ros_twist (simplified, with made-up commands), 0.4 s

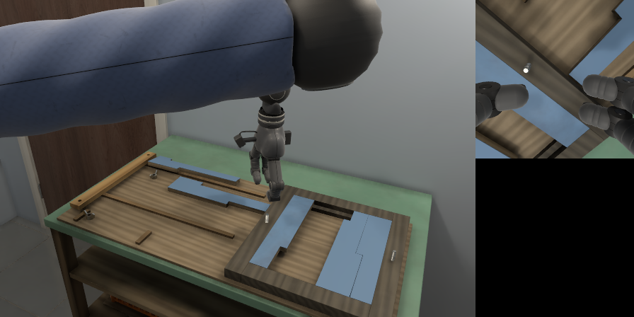R 789 -295 110, 0 1 -100, 54 84 1, 49, tips 0 -37 161, 15 35 161, -15 35 161. Base. Camera 133 -842 648, 63 62 -47, 71 -70 1

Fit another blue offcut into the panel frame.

twist: {linear: {x: -0.045, y: 0.256, z: 0.001}, angular: {x: -0.01, y: -0.01, z: -1.14}}
gripper: {position: 0.049}
thumb: {thumb_x: 0.000, thumb_y: 0.000, thumb_z: 0.000}
index: {index_x: 0.000, index_y: 0.000, index_z: 0.000}
middle: {middle_x: 0.000, middle_y: 0.000, middle_z: 0.000}
cmd_vel: {linear: {x: 0.000, y: 0.000}, angular: {z: 0.000}}
